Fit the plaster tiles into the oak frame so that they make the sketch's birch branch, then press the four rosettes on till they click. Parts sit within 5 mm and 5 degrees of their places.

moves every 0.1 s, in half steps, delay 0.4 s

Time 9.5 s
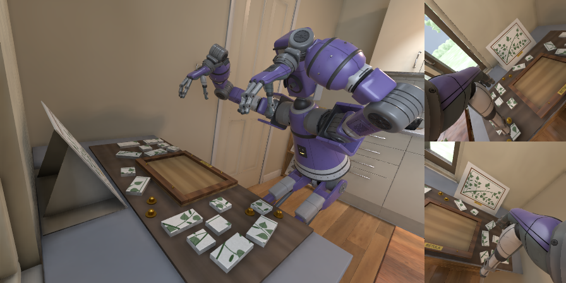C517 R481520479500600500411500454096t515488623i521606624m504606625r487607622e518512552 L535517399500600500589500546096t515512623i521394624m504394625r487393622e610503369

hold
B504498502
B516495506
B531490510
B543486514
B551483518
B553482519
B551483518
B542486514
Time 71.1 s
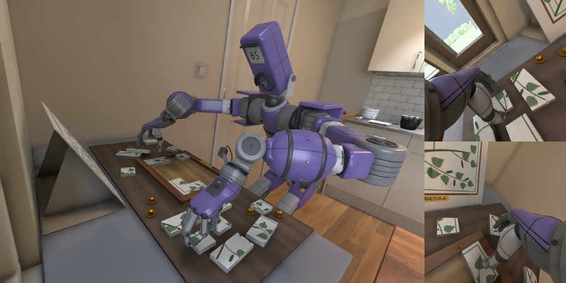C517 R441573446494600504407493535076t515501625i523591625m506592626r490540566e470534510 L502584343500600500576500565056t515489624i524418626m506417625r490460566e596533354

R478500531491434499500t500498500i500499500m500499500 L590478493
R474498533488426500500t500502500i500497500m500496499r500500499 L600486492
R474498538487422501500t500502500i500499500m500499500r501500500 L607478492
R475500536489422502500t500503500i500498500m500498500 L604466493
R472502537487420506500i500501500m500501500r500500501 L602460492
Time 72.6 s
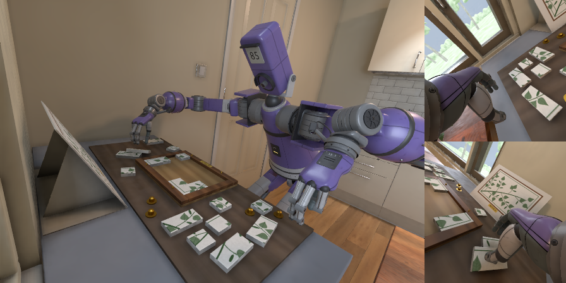C517 R425576466500597475469477408052t515513625i523581625m506580625r490540566e482537554 L556560339500600500576500565056t515489624i524418626m506417625r490460566e647529369

R497512505500490504500
R499506502502496501500
R500502500500498500500
hold
hold
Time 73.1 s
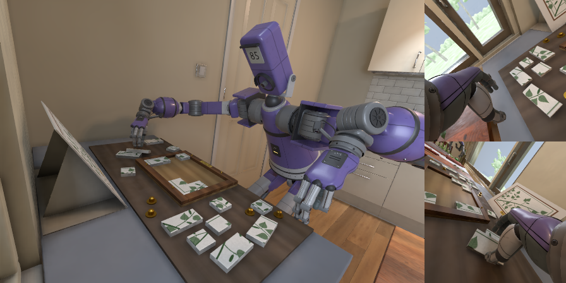C517 R422582470501595468504468405052t515513625i523581625m506580625r490540566e479543547 L557559338500600500576500565056t515489624i524418626m506417625r490460566e648529370

hold
hold
hold
hold
R499500502
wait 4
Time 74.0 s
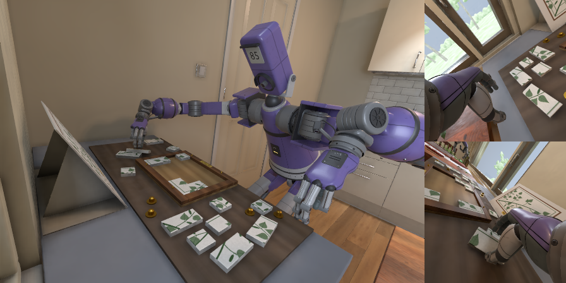C517 R422582471501595468506468405052t515513625i523581625m506580625r490540566e479544546 L557559338500600500576500565056t515489624i524418626m506417625r490460566e647529370

hold
hold
hold
hold
hold
hold
R498500499
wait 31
R502498501
hold
hold
hold
hold
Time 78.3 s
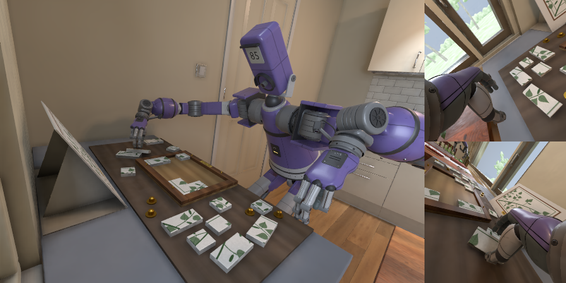C517 R422583471501595468506468405052t515513625i523581625m506580625r490540566e479544546 L557559338500600500576500565056t515489624i524418626m506417625r490460566e648529370

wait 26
R500502500
hold
hold
hold
hold
hold
R498500499498502499500
hold
R500500500500500500500
hold
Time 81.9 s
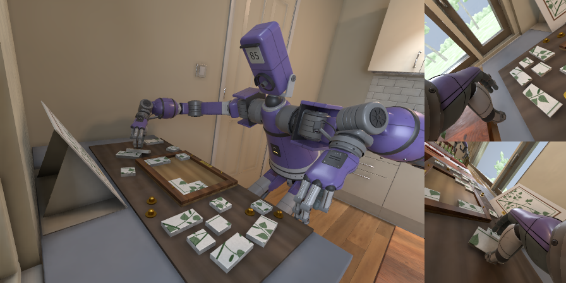C517 R422583471501595468506468405052t515513625i523581625m506580625r490540566e479544546 L557559338500600500576500565056t515489624i524418626m506417625r490460566e648529370

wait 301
R500500500503498499500
hold
R500500500500500500500
hold
hold
hold
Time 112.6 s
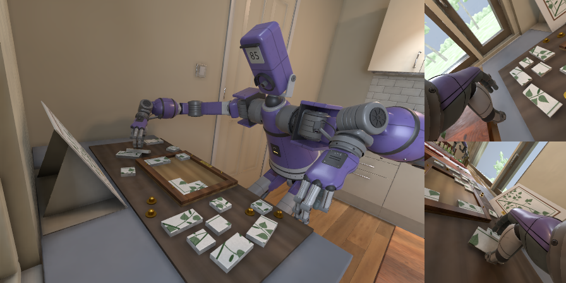C517 R422583471502595468506468405052t515513625i523581625m506580625r490540566e479544546 L557559338500600500576500565056t515489624i524418626m506417625r490460566e647529370

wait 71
R497500501
hold
hold
hold
hold
hold
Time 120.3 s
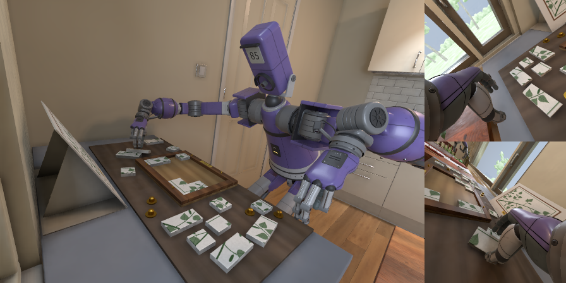C517 R422583471502595468506468405052t515513625i523581625m506580625r490540566e479544546 L557559338500600500576500565056t515489624i524418626m506417625r490460566e648529370

hold
hold
hold
hold
hold
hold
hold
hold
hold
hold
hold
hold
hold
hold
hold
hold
R501500498
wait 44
R501498503
hold
R500500500
hold
hold
hold
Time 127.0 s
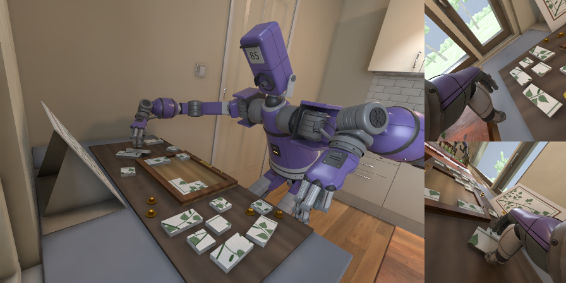C517 R422582471502595468506468405052t515513625i523581625m506580625r490540566e479544546 L557559338500600500576500566056t515489624i524418626m506417625r490460566e648529370

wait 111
R500500500499502502500
hold
hold
hold
hold
hold
hold
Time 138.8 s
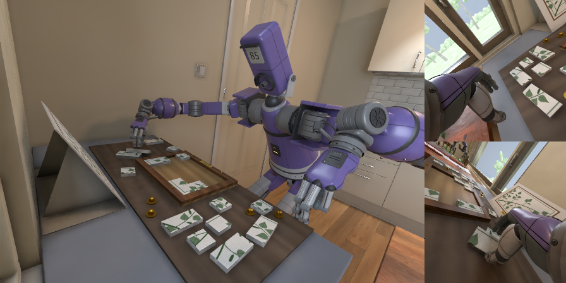C517 R422582471501595468506468405052t515513625i523581625m506580625r490540566e479544547 L557559338500600500576500566056t515489624i524418626m506417625r490460566e647529370

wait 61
R500500500499498497500
hold
R500500500500500500500
hold
R500500500
hold
hold
hold
hold
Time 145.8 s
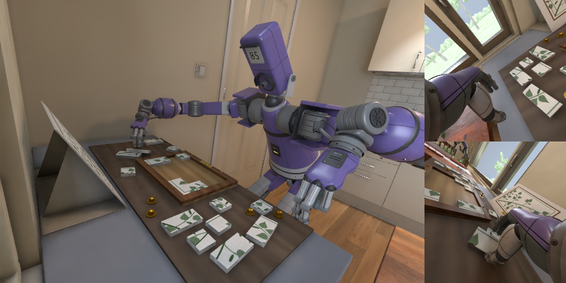C517 R422582471502595468506468406052t515513625i523581625m506580625r490540566e479544546 L557559338500600500576500565056t515489624i524418626m506417625r490460566e647529370

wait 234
R500500500502500501500
hold
hold
hold
hold
hold
hold
hold
hold
hold
hold
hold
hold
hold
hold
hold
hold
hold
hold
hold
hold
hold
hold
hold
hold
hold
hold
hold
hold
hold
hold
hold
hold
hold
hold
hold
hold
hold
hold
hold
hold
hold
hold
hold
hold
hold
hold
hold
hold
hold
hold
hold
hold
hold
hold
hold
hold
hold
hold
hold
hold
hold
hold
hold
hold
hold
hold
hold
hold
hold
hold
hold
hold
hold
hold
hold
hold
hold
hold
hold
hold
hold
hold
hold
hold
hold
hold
R500500500498500499500
hold
hold
hold
hold
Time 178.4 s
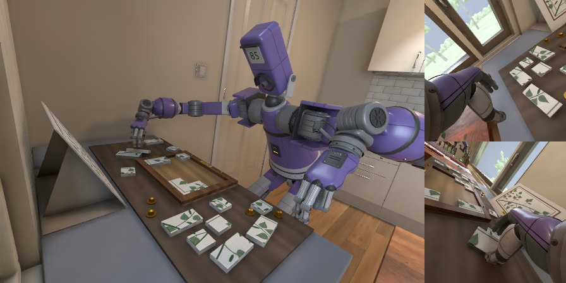C517 R422582471501595468506468405052t515513625i523581625m506580625r490540566e479544546 L557559338500600500576500565056t515489624i524418626m506417625r490460566e648529370

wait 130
R500500500501500503500
hold
R500500500500500500500
hold
hold
hold
hold
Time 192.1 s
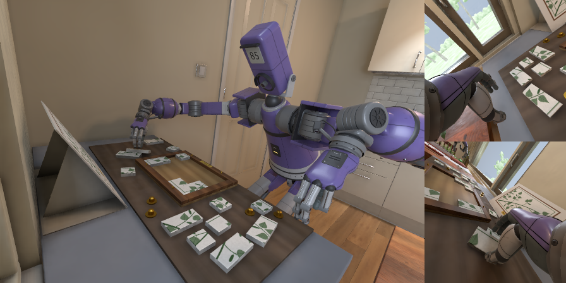C517 R422582471501595468506468405052t515513625i523581625m506580625r490540566e479544547 L557559338500600500576500565056t515489624i524418626m506417625r490460566e648529370

hold
hold
hold
hold
hold
hold
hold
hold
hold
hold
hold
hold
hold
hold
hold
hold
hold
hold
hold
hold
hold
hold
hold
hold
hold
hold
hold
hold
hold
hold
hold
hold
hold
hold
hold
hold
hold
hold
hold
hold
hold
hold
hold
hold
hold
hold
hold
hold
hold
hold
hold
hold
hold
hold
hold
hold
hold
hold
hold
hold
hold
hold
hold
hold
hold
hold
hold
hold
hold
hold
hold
R499500502
hold
R500500500
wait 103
R500500500501500498500
hold
hold
hold
hold
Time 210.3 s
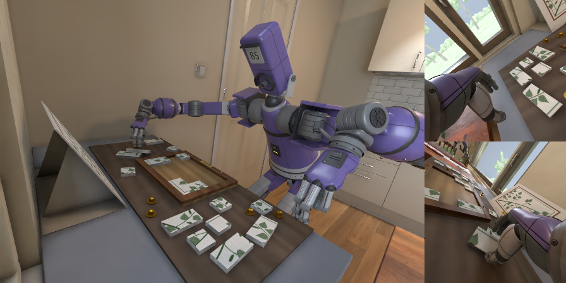C517 R422582471501595468506468406052t515513625i523581625m506580625r490540566e479544546 L557559338500600500576500565056t515489624i524418626m506417625r490460566e648529370

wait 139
R500500500499500502500
hold
hold
hold
hold
hold
hold
hold
hold
hold
hold
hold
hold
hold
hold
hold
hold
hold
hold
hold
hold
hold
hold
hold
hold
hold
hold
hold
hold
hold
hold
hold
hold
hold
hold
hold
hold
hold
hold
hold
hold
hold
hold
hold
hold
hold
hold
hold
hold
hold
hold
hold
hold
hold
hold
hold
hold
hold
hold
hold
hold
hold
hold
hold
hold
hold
R502500501
hold
R500500500
hold
hold
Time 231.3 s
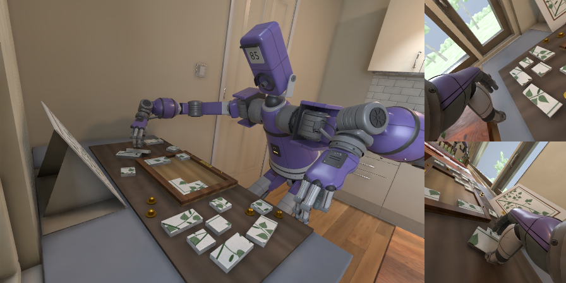C517 R422582471501595468506468406052t515513625i523581625m506580625r490540566e479544546 L557559338500600500576500565056t515489624i524418626m506417625r490460566e648529370

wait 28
R500500500501500498500
hold
hold
hold
hold
hold
hold
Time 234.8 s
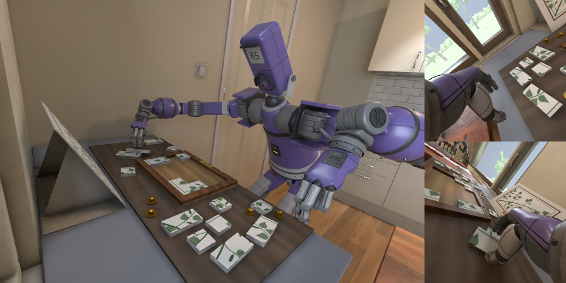C517 R422582471502595468506468405052t515513625i523581625m506580625r490540566e479544546 L557559338500600500576500565056t515489624i524418626m506417625r490460566e648529370

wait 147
R500500500499500502500
hold
hold
hold
hold
hold
hold
hold
hold
hold
hold
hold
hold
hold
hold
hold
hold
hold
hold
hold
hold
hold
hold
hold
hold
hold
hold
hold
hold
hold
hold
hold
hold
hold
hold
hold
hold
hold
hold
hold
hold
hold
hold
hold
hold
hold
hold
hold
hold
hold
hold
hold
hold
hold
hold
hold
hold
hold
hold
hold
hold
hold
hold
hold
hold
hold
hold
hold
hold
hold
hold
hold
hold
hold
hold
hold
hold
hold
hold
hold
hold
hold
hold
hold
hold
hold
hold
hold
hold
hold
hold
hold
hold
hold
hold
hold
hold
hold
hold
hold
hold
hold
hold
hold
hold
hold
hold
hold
R500500500501500498500
hold
hold
hold
hold
hold
hold
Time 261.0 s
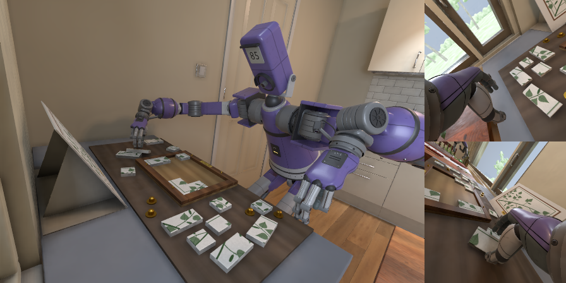C517 R422582471502595468506468405052t515513625i523581625m506580625r490540566e479544546 L557559338500600500576500565056t515489624i524418626m506417625r490460566e648529370

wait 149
R500500500497500501500
hold
R500500500500500500500
hold
hold
hold
hold
hold
hold
hold
hold
hold
hold
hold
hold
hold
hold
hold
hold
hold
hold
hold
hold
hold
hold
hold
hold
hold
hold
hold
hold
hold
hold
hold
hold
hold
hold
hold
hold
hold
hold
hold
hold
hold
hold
R500502500
hold
hold
hold
hold
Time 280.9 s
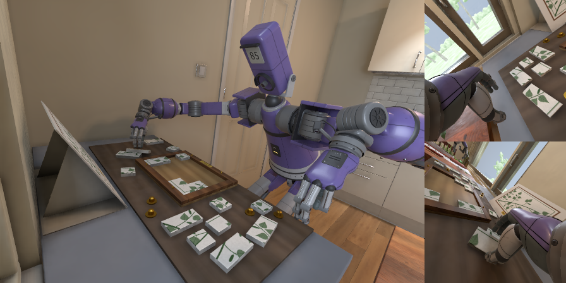C517 R422582471502595468506468406052t515513625i523581625m506580625r490540566e479544546 L557559338500600500576500565056t515489624i524418626m506417625r490460566e648529370

hold
hold
hold
hold
hold
hold
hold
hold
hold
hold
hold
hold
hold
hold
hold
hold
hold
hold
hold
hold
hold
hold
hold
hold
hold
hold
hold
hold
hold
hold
R500498500
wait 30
R500502500
hold
hold
hold
hold
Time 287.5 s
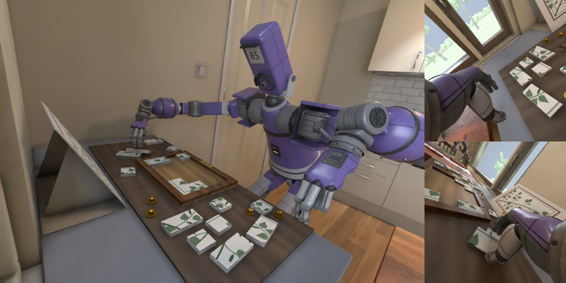C517 R422582471502595468506468406052t515513625i523581625m506580625r490540566e479544546 L557559338500600500576500565056t515489624i524418626m506417625r490460566e648529370

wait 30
R500498500
hold
hold
hold
hold
hold
hold
hold
hold
hold
hold
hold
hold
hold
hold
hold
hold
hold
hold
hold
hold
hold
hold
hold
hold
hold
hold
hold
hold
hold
R500502500
hold
hold
hold
hold
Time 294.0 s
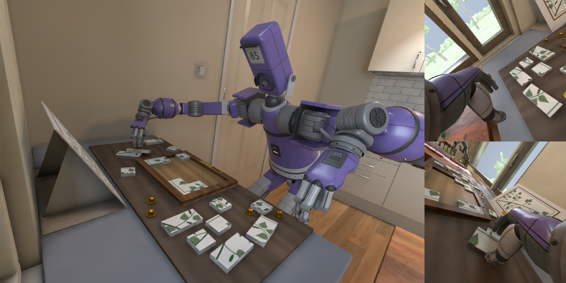C517 R422582471502595468506468406052t515513625i523581625m506580625r490540566e479544546 L557559338500600500576500566056t515489624i524418626m506417625r490460566e648529370

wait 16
R500500500502500501500
hold
hold
hold
hold
hold
hold
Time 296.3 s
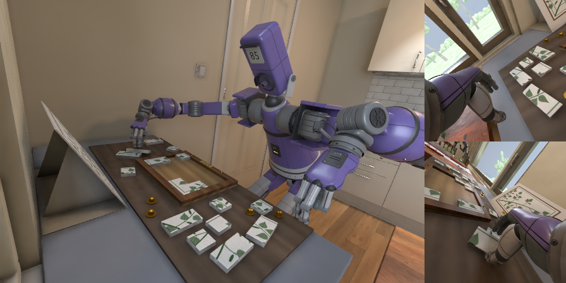C517 R422583471501595468506468405052t515513625i523581625m506580625r490540566e479544546 L557559338500600500576500565056t515489624i524418626m506417625r490460566e648529370

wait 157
R500500500498500499500
hold
hold
hold
hold
hold
hold
hold
hold
hold
hold
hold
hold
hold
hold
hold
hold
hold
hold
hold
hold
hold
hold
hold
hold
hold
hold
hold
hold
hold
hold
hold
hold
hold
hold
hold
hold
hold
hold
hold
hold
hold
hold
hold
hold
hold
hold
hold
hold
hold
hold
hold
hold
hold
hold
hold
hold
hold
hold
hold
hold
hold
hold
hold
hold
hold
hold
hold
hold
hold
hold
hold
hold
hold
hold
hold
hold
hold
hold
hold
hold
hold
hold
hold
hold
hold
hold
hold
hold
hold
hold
R500500500503500499500
hold
R500500500500500500500
hold
hold
hold
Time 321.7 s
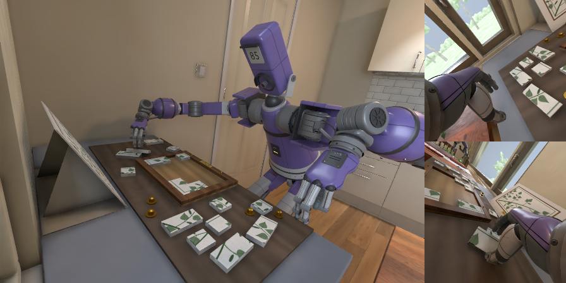C517 R422583471502595468506468405052t515513625i523581625m506580625r490540566e479544546 L557559338500600500576500565056t515489624i524418626m506417625r490460566e648529370

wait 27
R501498498
hold
R500500500
hold
hold
hold
hold
hold
hold
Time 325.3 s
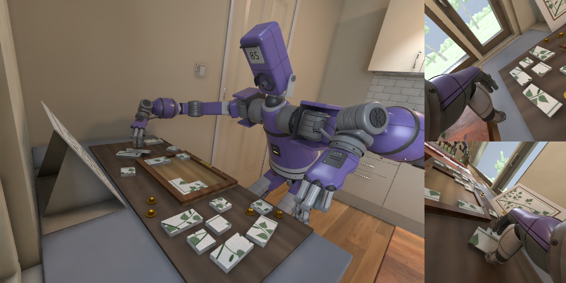C517 R422582471502595468506468405052t515513625i523581625m506580625r490540566e479544546 L557559338500600500576500566056t515489624i524418626m506417625r490460566e648529370

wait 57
R498500499
hold
hold
hold
hold
hold
hold
hold
hold
hold
hold
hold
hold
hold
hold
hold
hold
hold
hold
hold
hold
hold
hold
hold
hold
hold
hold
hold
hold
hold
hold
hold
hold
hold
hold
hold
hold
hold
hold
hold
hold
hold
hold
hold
R501500503
hold
R500500500
hold
hold
hold
hold
